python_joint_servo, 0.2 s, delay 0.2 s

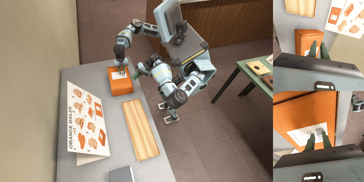R joints 142 16 -107 77 119 -72 -34, 583 -28 95, 0 24 -97, -100 2 0, 25. L joints 133 40 -77 127 63 -96 -9, 522 143 197, 71 -1 -71, 71 -2 71, 14. Torso joints 324. Base. Camera 706 850 1000, -17 -58 -80, -96 27 1
right.servo_j([2.473, 0.285, -1.874, 1.338, 2.073, -1.250, -0.598])
right.gripper.move(0.025)
left.servo_j([2.328, 0.705, -1.353, 2.219, 1.104, -1.676, -0.156])
left.gripper.move(0.014)
torso.move(0.324)
base.move(0.000, 0.000, 0.000)

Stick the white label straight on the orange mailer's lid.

right.servo_j([2.466, 0.281, -1.877, 1.330, 2.072, -1.250, -0.602])
left.servo_j([2.326, 0.705, -1.355, 2.214, 1.099, -1.673, -0.160])
